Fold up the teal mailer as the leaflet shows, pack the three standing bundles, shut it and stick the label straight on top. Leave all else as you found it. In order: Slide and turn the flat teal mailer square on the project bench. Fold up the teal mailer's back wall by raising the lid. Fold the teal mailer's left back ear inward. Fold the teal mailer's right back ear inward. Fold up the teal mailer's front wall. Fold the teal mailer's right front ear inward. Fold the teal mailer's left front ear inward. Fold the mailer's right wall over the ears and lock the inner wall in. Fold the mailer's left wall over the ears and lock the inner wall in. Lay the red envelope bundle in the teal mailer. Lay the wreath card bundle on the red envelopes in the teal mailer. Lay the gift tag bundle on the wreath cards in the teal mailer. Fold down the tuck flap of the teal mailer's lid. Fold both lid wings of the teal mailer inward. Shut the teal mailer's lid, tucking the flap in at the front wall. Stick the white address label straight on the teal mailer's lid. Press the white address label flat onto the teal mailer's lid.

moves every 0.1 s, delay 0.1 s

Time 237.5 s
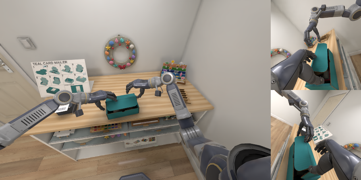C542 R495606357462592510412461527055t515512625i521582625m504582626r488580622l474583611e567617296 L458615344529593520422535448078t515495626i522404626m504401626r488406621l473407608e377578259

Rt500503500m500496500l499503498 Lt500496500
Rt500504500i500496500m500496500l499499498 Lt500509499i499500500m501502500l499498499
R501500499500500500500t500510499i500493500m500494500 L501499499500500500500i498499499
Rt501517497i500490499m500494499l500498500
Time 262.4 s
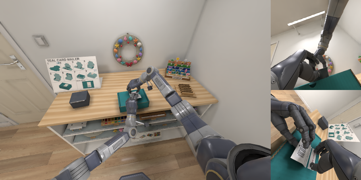C542 R496631389494597524401497489036t514521624i521572625m504572625r488573622l473575609e557595316 L501625369519516597513597482021t514473624i523436626m506436625r490459560l478460555e437630264

Rt504501501 L501500496r500501503l500500502
R501508499 L501500496t501500500r500500502
L502499496t502497500m501500500r500500502
L502499495t502496500r500499502l501500501
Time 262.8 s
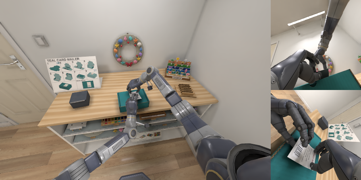C542 R496631389494597524401497489036t515521624i521572625m504572625r488573622l473575609e557595316 L501625368519516597513597481027t514478624i523436626m506436625r490461564l478460558e437630263

L502499494t502494500l501500501
L502498493t503493499
L502498493t503492499
L502499492t503492498
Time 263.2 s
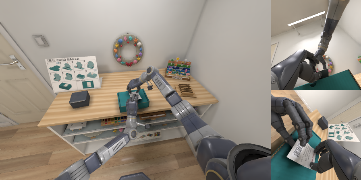C542 R496630389494597524401497489036t516522625i521572625m504572625r488573622l473575609e557595316 L502625366519516597513597481026t514477625i523436626m507436625r490460566l479460559e437631261

L502499492t503491498
L501499492t502492498
Rt501498500 L501498492t502492498
L501498492t501494499
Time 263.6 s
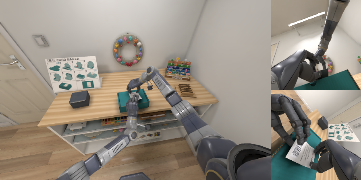C542 R496630389494597524401497489034t517523625i521572625m504572625r488573622l473575609e557595316 L502625364519516597513597482021t516473624i523436626m507436625r490460566l479460559e437631260

Rt501497500 L500500495t499501501
L501500495t498503501
Rt501497501 L501500494t498503501
L501500495
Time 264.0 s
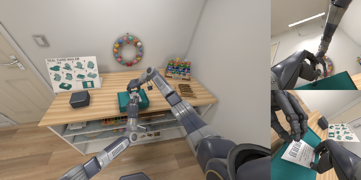C542 R496631389494597524401496489035t516522624i521572625m504572625r488573622l473575609e557595316 L503624362519516597513597481017t516469624i523436626m507436625r490460566l479460559e437632258

Rt501497501
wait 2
Rt501496501
hold
Rt500496501 L499501501
L499501502
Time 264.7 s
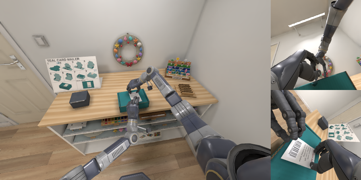C542 R496631389494597524401496489035t515522624i521572625m504572625r488573622l473575609e557595316 L503625361519516597513597481019t515470624i523436626m507436625r490460566l479460559e437633257

hold
Rt500496501
hold
L500500499t500502500i500498500m500498500
R502504500 L494494494t500511500i500489500m500489500e495501493
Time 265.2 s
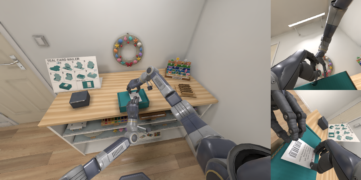C542 R496631389494597524401496489035t515522624i521572625m504572625r488573622l473575609e557595316 L503625361519516597513597482019t515470624i523436626m507436625r490460566l479460559e437633257

R502499500t500495501 L487485488t500513500i500487500m500487500
R502491497 L479476489499500499500
R503484492 L473471492497500499500
R506484477t500501500 L468467498495500499500
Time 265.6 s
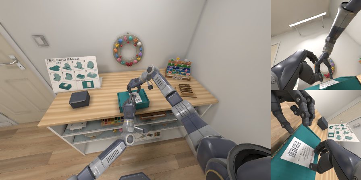C542 R497628388494597523401496489040t515518625i521572625m504572625r488573622l473575609e558595315 L496617357519518597513597480044t515483624i523423626m507423625r490460566l479460559e435635248

R509489463t500503499 L466466504494500499500
R510497458t500504499e524525479 L465467507493500498500
R510505460 L465468508493500498500
R506509473 L469471506494500498500
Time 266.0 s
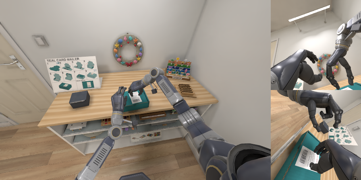C542 R501625373493597524401496489037t515521624i521572625m504572625r488573622l473575609e566603309 L481603359519527594516594470046t515483624i523423626m507423625r490460566l479460559e437636238

R502511488 L474475504495500499500
R500512496 L477477504496500499500
R500512498 L484484503497500499500
R500513499
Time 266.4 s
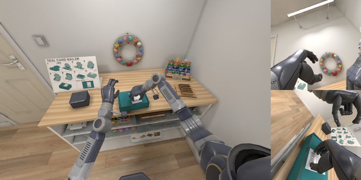C542 R502630368493597523401496489036t515521624i521572625m504572625r488573622l473575609e569609303 L470593361520533592517591463046t515483624i523423626m507423625r490460566l479460559e436636240

R498509505
R496507513 L500501499
R495507521
R494507523t498500501
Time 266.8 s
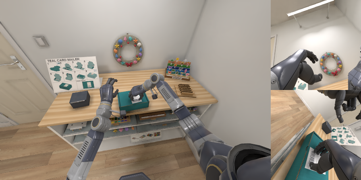C542 R501631372494597524401496489036t517522624i521572625m504572625r488573622l473575609e568609306 L469592362520534592517591463046t515483624i523423626m507423625r490460566l479460559e435636243

R495507523t497499501
R495507522500500501500t496499501
R495507522t495498501
R495507522t494497501
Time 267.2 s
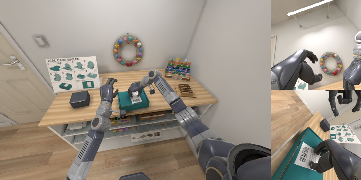C542 R498631381494597523401497489034t518523624i521572625m504572625r488573622l473575609e563602311 L469592362520534592517591463046t515483624i523423626m507423625r490460566l479460559e435636243

R495507522
R495507521t494496500
R497498515
R500486507
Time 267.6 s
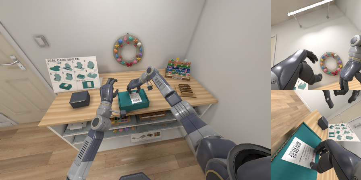C542 R496631390494597523401497489035t514522624i521572625m504572625r488573622l473575609e557595316 L469592362520534592518591462046t515483624i523423626m507423625r490460566l479460559e435636242

R510474499t499499500
R523471492t503501500e521495499
R534474489
R541479488
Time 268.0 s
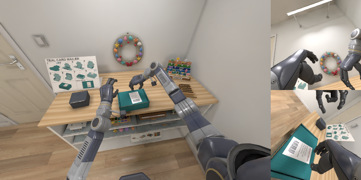C542 R503621388493597523401496489037t513520624i521572625m504572625r488573622l473575609e561592316 L470592361520534592518591462046t515483624i523423626m507423625r490460566l479460559e435636241

R543483488
R543484488t501501500
R542484488
R542483488
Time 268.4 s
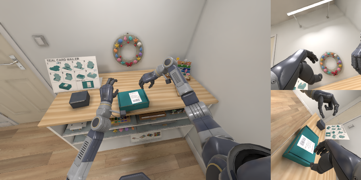C542 R524612383493597524401495489036t515521624i521572625m504572625r488573622l473575609e575594311 L469593361520534592517591462046t515483624i523423626m507423625r490460566l479460559e435636241

R529487491
R512495496
hold
hold
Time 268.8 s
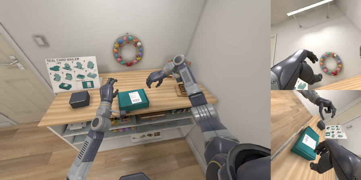C542 R532609381493597523401495489036t515521624i521572625m504572625r488573622l473575609e579594310 L469592361520534592517591462046t515483624i523423626m507423625r490460566l479460559e435636241

hold
R499499498
hold
L499498497
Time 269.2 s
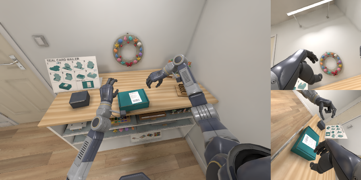C542 R532609381493597523401496489036t515521624i521572625m504572625r488573622l473575609e579593310 L469593361520534592517591462046t515483624i523423626m507423625r490460566l479460559e435636241

hold
hold
hold
hold
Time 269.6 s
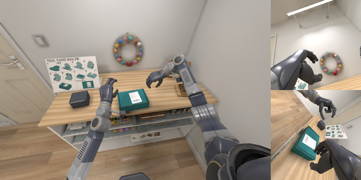C542 R532609381493597523401496489036t515521624i521572625m504572625r488573622l473575609e579593310 L469592361520534592518591462046t515483624i523423626m507423625r490460566l479460559e435636241

hold
hold
hold
hold
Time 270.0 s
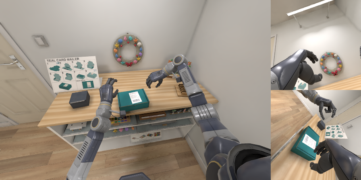C542 R532609381493597523401496489036t515521624i521572625m504572625r488573622l473575609e579593310 L469592361520534592517591462046t515483624i523423626m507423625r490460566l479460559e435636241

hold
